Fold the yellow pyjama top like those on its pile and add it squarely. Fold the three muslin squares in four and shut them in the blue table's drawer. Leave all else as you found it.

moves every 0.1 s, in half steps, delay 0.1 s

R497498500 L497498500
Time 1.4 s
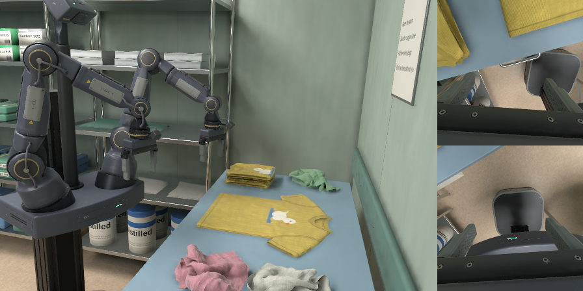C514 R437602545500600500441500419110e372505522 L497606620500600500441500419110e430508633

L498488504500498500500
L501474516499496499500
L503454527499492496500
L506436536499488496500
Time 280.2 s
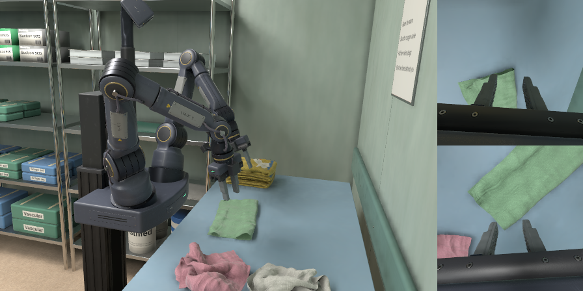C514 R517609525521597515565475572038e436518492 L534612602540590484585457470040e471508659

R521496514 L526496495503488500500
L507496499
hold
hold
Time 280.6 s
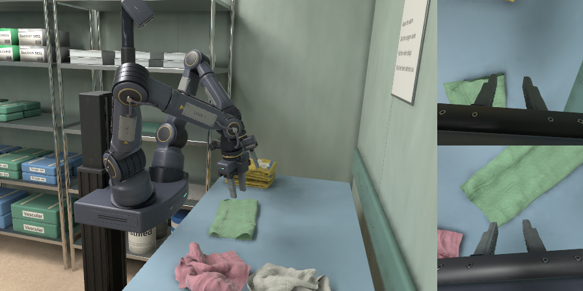C514 R521609527518598513563478574038e444521491 L539611601541591489587458476040e477508655

hold
B496500500
B489500500
B479501500
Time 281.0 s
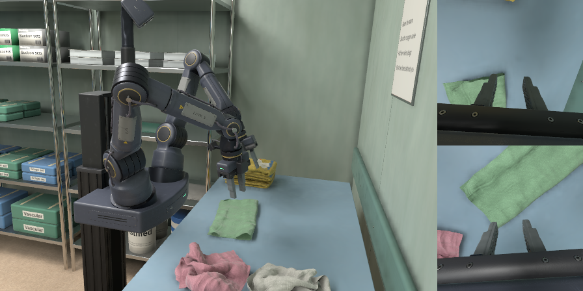C514 R520609527518597513563478574038e444521491 L538612601541591489587458475040e476508655

B470501500
B461501500
B454502500
B448502499
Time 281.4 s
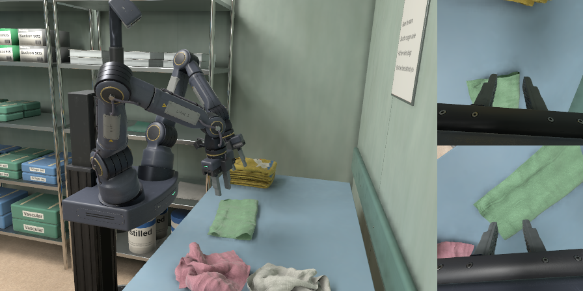C514 R506609531518597513563478574038e431520495 L524611606541591489587458475040e464508659

B441502499
B436502500
B433503500
B433503499
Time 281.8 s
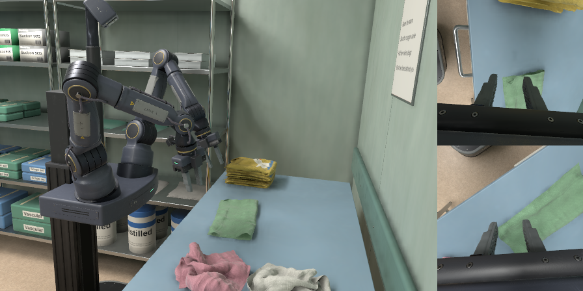C514 R481609539518597513563478574038e407520502 L499611613541591489587458475040e440508666

R503500500499500501500 L503502500 B431502499
B430502500
B434502500
B437502499
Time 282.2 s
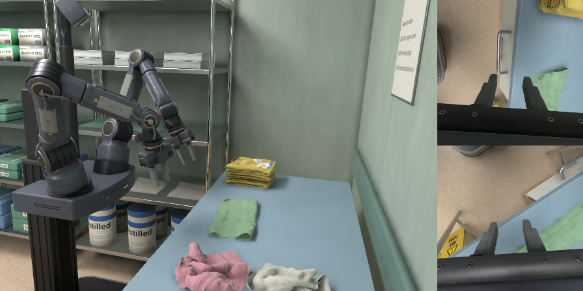C514 R452609548518598512564479574038e379521511 L470611622541591489587458475040e412508675

B442502499
B445502500
B453502500
B461502500
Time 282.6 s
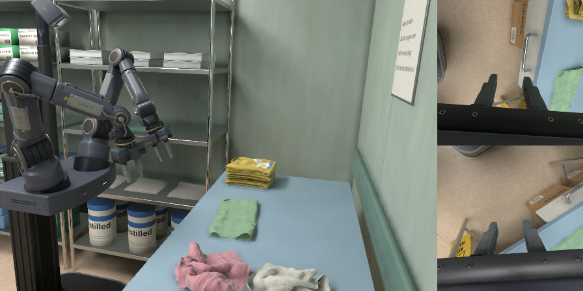C514 R428609556518598512564479574038e354521519 L446611630541591488587457475040e388508683

B468501500
B477500500
B486500500
hold
